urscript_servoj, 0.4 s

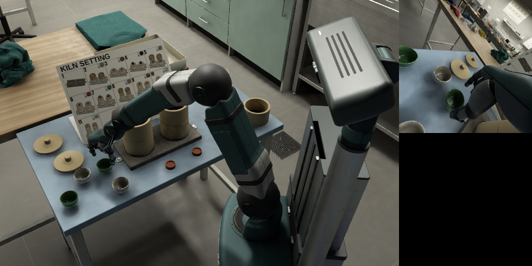R joints 25 20 113 10 0, 564 -221 70, 0 0 -100, 91 -42 0, 44, tips 15 6 125, 15 87 126, 6 44 74. Torso joints 475. Base. Camera 156 680 1006, 7 -75 -66, -100 -9 0
servoj([0.4406, 0.3538, 1.9730, 0.1666, -0.0033])
rq_move(137)
set_thumb([0.015, 0.006, 0.125])
set_index([0.015, 0.087, 0.126])
set_middle([0.006, 0.044, 0.074])
set_torso([0.475])
set_base([0.000, 0.000, 0.0000])

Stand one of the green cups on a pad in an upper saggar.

servoj([0.4390, 0.4022, 1.9873, 0.1028, -0.0021])
rq_move(148)
set_thumb([0.015, 0.012, 0.125])
set_index([0.015, 0.083, 0.126])
set_middle([0.006, 0.044, 0.073])
